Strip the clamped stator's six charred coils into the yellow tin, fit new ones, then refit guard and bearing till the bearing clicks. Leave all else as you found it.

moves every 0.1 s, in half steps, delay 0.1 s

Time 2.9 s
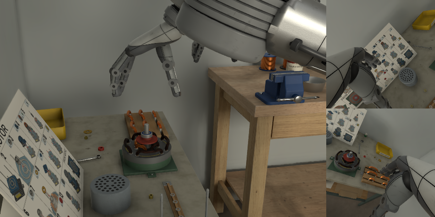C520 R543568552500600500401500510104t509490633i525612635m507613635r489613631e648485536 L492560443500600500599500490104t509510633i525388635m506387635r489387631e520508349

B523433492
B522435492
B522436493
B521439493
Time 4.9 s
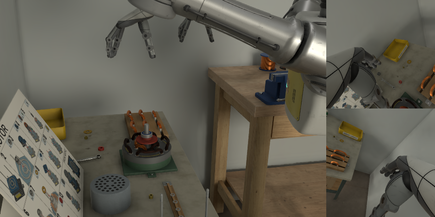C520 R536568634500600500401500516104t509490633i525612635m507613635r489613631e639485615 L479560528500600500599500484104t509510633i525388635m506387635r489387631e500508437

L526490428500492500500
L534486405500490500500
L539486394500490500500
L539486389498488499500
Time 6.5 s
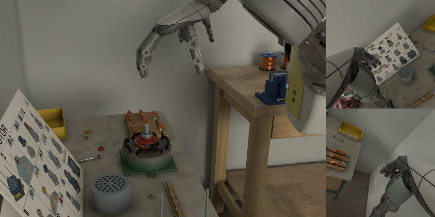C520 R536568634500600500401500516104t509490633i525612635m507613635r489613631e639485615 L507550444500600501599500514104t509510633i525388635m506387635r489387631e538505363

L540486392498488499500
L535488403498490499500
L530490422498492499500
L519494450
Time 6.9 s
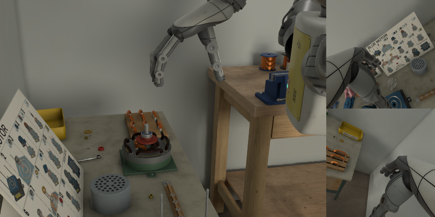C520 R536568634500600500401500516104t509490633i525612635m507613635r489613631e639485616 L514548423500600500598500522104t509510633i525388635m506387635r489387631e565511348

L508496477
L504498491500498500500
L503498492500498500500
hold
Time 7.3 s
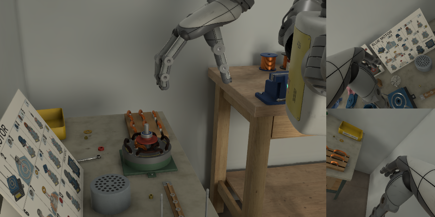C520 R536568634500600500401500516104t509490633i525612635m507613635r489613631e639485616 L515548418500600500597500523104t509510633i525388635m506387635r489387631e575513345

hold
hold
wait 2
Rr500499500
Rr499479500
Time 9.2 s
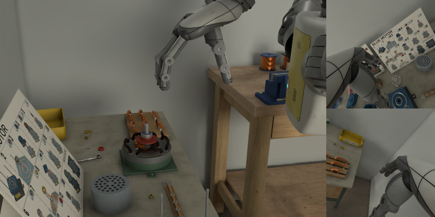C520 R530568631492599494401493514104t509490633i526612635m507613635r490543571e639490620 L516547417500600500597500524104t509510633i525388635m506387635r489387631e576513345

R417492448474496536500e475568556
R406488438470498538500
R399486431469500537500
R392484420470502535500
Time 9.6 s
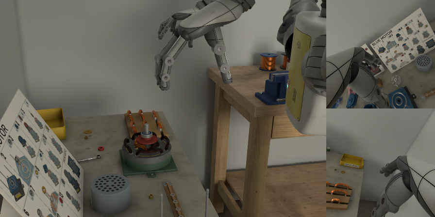C520 R511566620469592477405472515104t509490633i526612635m507613635r490543571e634503631 L516547417500600500597500524104t509510633i525388635m506387635r489387631e576513345

R391484407470502531500
R393488394470504523500
R397494380472502513500
R405502361479500503500
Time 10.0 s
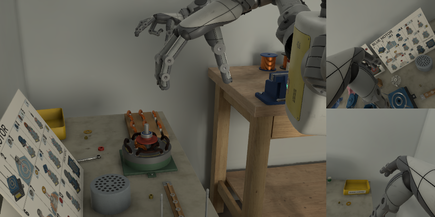C520 R488564602451577458413457524104t509490633i526612635m507613635r490543571e617521642 L515547417500600500597500524104t509510633i525388635m506387635r489387631e576513345

R421512347486498496500
R440524333496494488500
R461532326505490482500
R485538323515488477500e344502446
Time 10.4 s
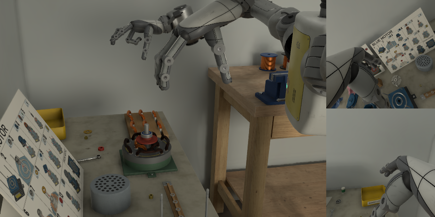C520 R470566571455573449411463526104t509490633i526612635m506613635r490543571e587534643 L515547417500600500597500524104t509510633i525388635m506387635r489387631e576513345

R508544328524484475500e355484433
R530548342533480476500e367478422
R545550362537478476500
R556548386541478477500 L504498501
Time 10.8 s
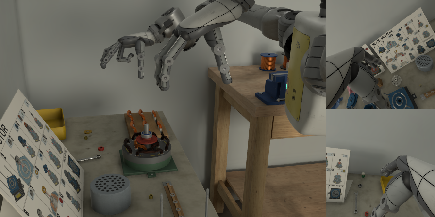C520 R470577536474586457403477511104t509490633i526612635m507613635r490543571e557532630 L515548417500600500597500524104t509510633i525388635m506387635r489387631e576513345

R559542410542478480500
R558536430540480483500
R553530451537482488500
R545526468531486489500
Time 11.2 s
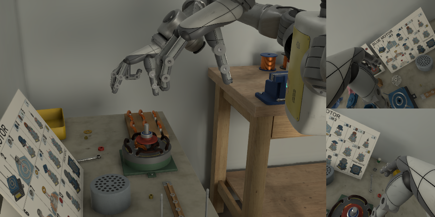C520 R482587517493598481401491492104t509490633i526612635m507613635r490543571e538525614 L516548417500600500597500524104t509510633i525388635m506387635r489387631e576513345

R535518480524488492500
R524510489515492495500
R512502496508496498500
hold
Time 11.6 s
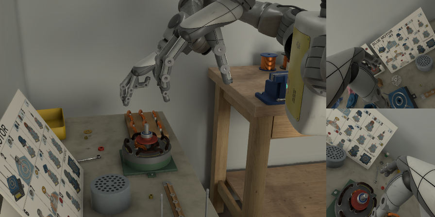C520 R490591512500600499402499482104t509490633i526612635m507613635r490543571e532521604 L516548417500600500597500524104t509510633i525388635m506387635r489387631e576513345

hold
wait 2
R503498502
R505496503
hold
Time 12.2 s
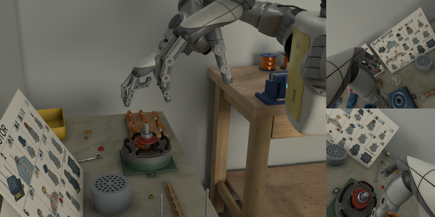C520 R490591512500600500402500482104t509490633i526612635m506613635r490543571e531520603 L516548417500600500597500524104t509510633i525388635m506387635r489387631e577513345

hold
hold
R502514501t501505501i500496501m500496500
R500530500t501509501i500493501m500493500
R498540499t502511500i500490500m500490500
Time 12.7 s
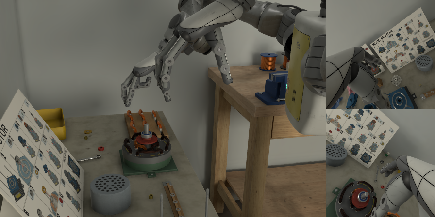C520 R490592512500600500402500482104t509491633i526611635m506612635r490543571e531521603 L516548417500600500597500524104t509510633i525388635m506387635r489387631e577513345

R498542499t502510500i500490500m500490500
R499542497t502509500i500491499m500490500
R501540498t502510500i500491500m500490500e490530493
R501538498t502510500i500490500m500489500
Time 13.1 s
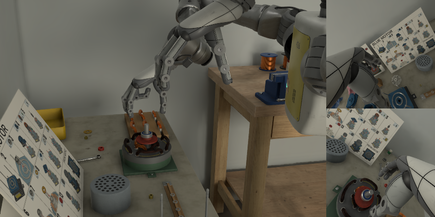C520 R489601512500600500402500482078t511505634i526598636m506599635r490543571e529528602 L515548417500600500597500524104t509510633i525388635m506387635r489387631e577513345

R500534500t502511500i500489500m500489500
R502532501t500504500i500494500
R503530502t500510499i499496499m500495499r500500499
R502530501t500499500i500499500m500499500r499500500
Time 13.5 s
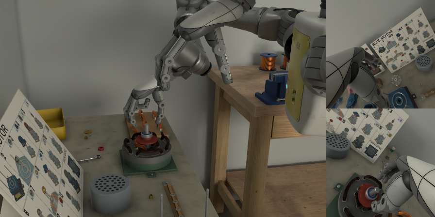C520 R489609511500600500402500482053t513516634i526585636m506586635r490543571e527534602 L516548417500600500597500524104t509510633i525388635m506387635r489387631e576513345

R502530501t500501500i500497500m500497500
R502526501t500505500i500496500m500497500
R503522502t502522496i499490499m500490498r500500497
R503512502t500501500i500499500m500499500r501500500
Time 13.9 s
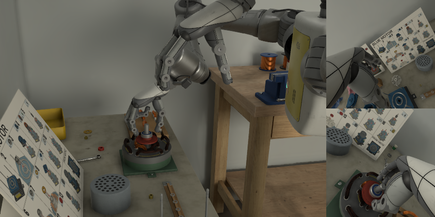C520 R489615511500600500402500482047t513519634i525582635m506582635r489543571e526540601 L516548417500600500597500524104t509510633i525388635m506387635r489387631e576513345

Rt499494501
Rt498490501
Rt500499500i500499500m500499500
Rt501505500i500496500m500496500
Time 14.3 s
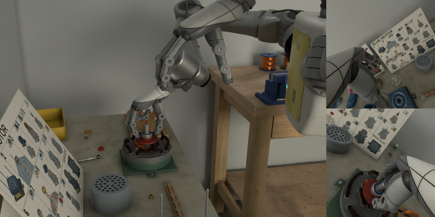C520 R489617511500600500402500482044t514521634i525581635m506581635r490543571e526541601 L516548417500600500597500524104t509510633i525388635m506387635r489387631e577513345

Ri500496500
Ri500496500m500496500
Rt501503500i500496500m500496500
Rt500503500i500496500m500496500
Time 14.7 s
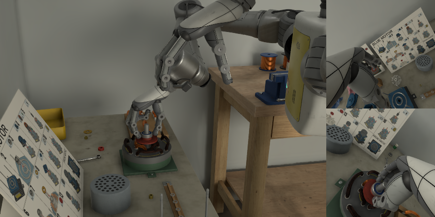C520 R489617511500600500402500482035t514526634i525576635m506577635r490543571e526541601 L516548417500600500597500524104t509510633i525388635m506387635r489387631e576513345

Rt501503500i500499500m500496500
Rt501503500i500501500m500496500
Rt500499500m501496500
Rt500507498i500495499m500497499
Rt502523493i499487497m500490496r500500497
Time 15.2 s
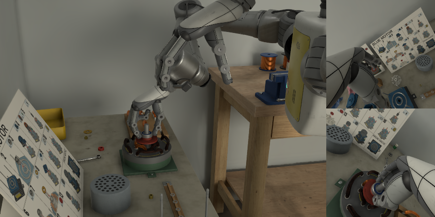C520 R489617511500600500402500482030t515527634i525576635m507572635r490543571e526541601 L516548417500600500597500524104t509510633i525388635m506387635r489387631e576513345

Rt502526492i499487497m499489495
Rt503527491i498487496m499488495r500500497
Rt503528490i498486496m500487495r500500497
Rt503529490i498485496m500486495r500500497
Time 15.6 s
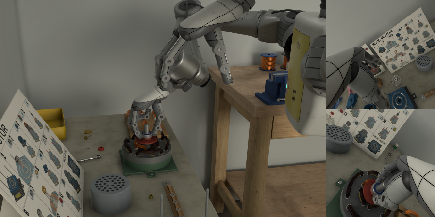C520 R489617511500600500402500482026t515530634i526573635m506571635r490544568e526541601 L516548417500600500597500524104t509510633i525388635m506387635r489387631e576513345

R502494501t503529490r500500497e499492494
R502490501t503529490r500501497e499488497
R502486501t503529490r500501497e501488503
R502482501t503533487i497483495m499484493r500501497e501488498
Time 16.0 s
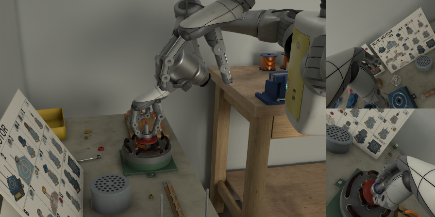C520 R489617511500600500402500482026t515530634i526573635m506571635r490544564e526540601 L515548417500600500597500524104t509510633i525388635m506387635r489387631e577513345

R502470501t504537485i497481494m499482492
R502462501t505541482i496479493m500481491r499501498
R502460501t505540482
R502460501t505540482r500502499
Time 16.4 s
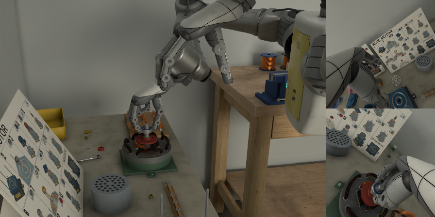C520 R489612511500600500402500482025t515530634i526573635m506570635r489545561e527537602 L516547417500600500597500524104t509510633i525388635m506387635r489387631e577513345

R502460501t505540482
R502466501t505540482
R503480502t505540482
R503492502t505540482
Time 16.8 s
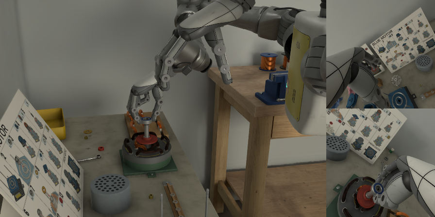C520 R489604511500600500402500482025t515530634i526573635m507570635r489547560e528531602 L516548417500600500597500524104t509510633i525388635m506387635r489387631e577513345

Rt505540482
Rt505540482
R500498500t504537484i497480493m499483492
R488498485t503530489i498484495m499486494e489498483
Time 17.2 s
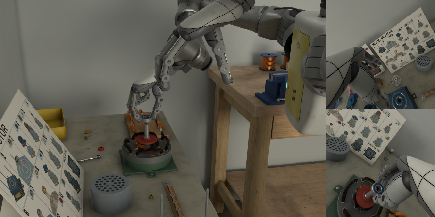C520 R489603511500600500402500482025t515530634i526573635m507570635r489547560e528530602 L516548417500600500597500524104t509510633i525388635m506387635r489387631e577513345

R473500468t502525491i498487496m500488495e478500464
R458514448t502522493i498488497m500490496e467512445
R445530435t501519494i498490497m500491496e460528433
R441546430t501517495m500492496e460542423
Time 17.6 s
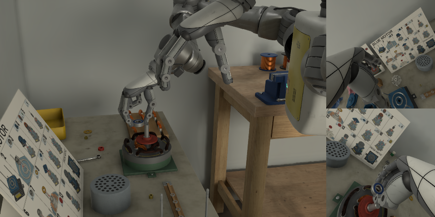C520 R482606503501600500402501482026t515530634i526573635m506571635r489547560e524531595 L516548417500600500597500524104t509510633i525388635m506387635r489387631e577513345

R441552433t501516496i498491498m500492497e465546426
R445558438t501515496m500493497e471552428
R452560442t501515496i499492498m500493498e476554431
R469566460t501515496m500494498e484558449
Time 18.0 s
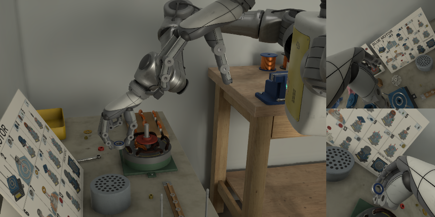C520 R469617489501600501402501482026t515529634i526573636m506571635r489547560e516539579 L515548417500600500597500524104t509510633i525388635m506387635r489387631e576513345

R484566480t501514496e492556468
R496566495t500514497e499558487
R501560503t500514497e502552494
R503548502t500513497i498493498e502540494
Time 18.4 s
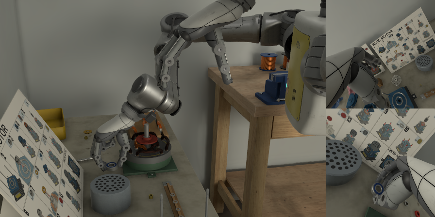C520 R465631485501600500402501482027t515529634i526573635m506571635r489547560e514550572 L516548417500600500597500524104t509510633i525388635m506387635r489387631e576513345

R503530502t500510498i499495499m500495499e503526499
R503514502t500504499i500498499m500498499e501516498
R503506502t500499500i501500500m500501500e502508501
R502500501i500501500e499500497
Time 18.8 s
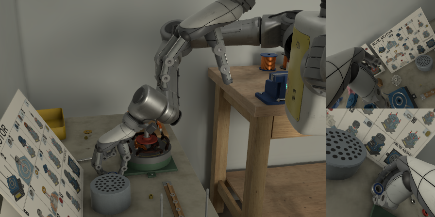C520 R465637485500600500402500482028t515528634i527574635m506571635r489547560e514556571 L516548417500600500597500524104t509510633i525388635m506387635r489387631e576513345

R502498501m500501500
Rt500499500i499501500m500501500
Rt500497500i500503500m500503500
Rt499494500i500505500m500505500r500499503
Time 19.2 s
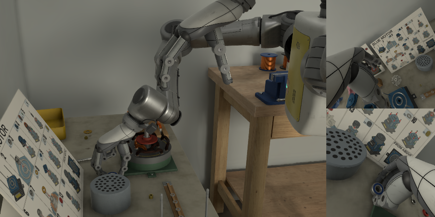C520 R465637485500600500402500482031t515527634i526575635m506573635r489547560e514556571 L516548417500600500597500524104t509510633i525388635m506387635r489387631e576513345

Rt499494500i500504500r500497506
Rt499493500i499501500r500497507
R503494502m501501500r500498507
R503478502t499493500
